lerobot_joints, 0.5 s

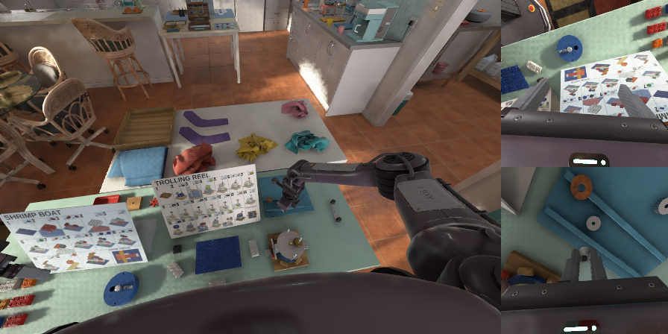R joints 63 34 -110 70 -49 -10 -96, 464 -229 56, 0 0 -100, 67 -74 1, 15. L joints 56 112 -69 112 -75 7 74, 278 534 356, 0 0 -100, 34 94 0, 110. Torso joints 929. Base. Camera 130 -9 852, 60 -9 -79, -15 -99 0
{"right_j1.pos": 63.0, "right_j2.pos": 34.1, "right_j3.pos": -109.9, "right_j4.pos": 69.8, "right_j5.pos": -49.3, "right_j6.pos": -9.9, "right_j7.pos": -95.8, "right_grip.pos": 14, "left_j1.pos": 55.7, "left_j2.pos": 112.0, "left_j3.pos": -68.6, "left_j4.pos": 112.1, "left_j5.pos": -75.2, "left_j6.pos": 7.2, "left_j7.pos": 73.6, "left_grip.pos": 100, "t1.pos": 929.0, "forward.pos": 0.0, "left.pos": 0.0, "turn_left.pos": 0.0}

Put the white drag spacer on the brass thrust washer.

{"right_j1.pos": 72.9, "right_j2.pos": 52.2, "right_j3.pos": -111.5, "right_j4.pos": 105.5, "right_j5.pos": -58.2, "right_j6.pos": -19.2, "right_j7.pos": -91.4, "right_grip.pos": 8, "left_j1.pos": 55.7, "left_j2.pos": 112.0, "left_j3.pos": -68.5, "left_j4.pos": 112.0, "left_j5.pos": -75.3, "left_j6.pos": 7.3, "left_j7.pos": 73.5, "left_grip.pos": 100, "t1.pos": 928.3, "forward.pos": 0.2, "left.pos": -0.1, "turn_left.pos": 0.0}
